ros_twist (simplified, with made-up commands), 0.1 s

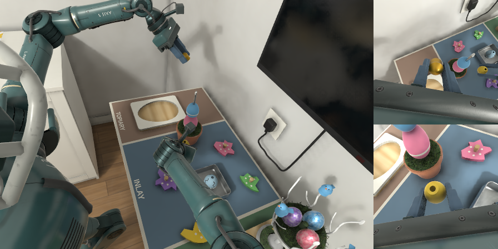R 483 142 85, 54 46 -71, 65 -76 0, 38. L 564 354 311, 59 -35 -73, -63 -76 -15, 26. Base. Camera 227 -232 689, 38 57 -73, 89 -45 11

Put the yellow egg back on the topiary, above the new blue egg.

right_twist: {linear: {x: 0.038, y: 0.058, z: 0.214}, angular: {x: 0.00, y: 0.01, z: 0.05}}
right_gripper: {position: 0.034}
left_twist: {linear: {x: 0.000, y: 0.000, z: 0.000}, angular: {x: 0.00, y: 0.00, z: 0.00}}
left_gripper: {position: 0.000}
cmd_vel: {linear: {x: 0.000, y: 0.000}, angular: {z: 0.00}}
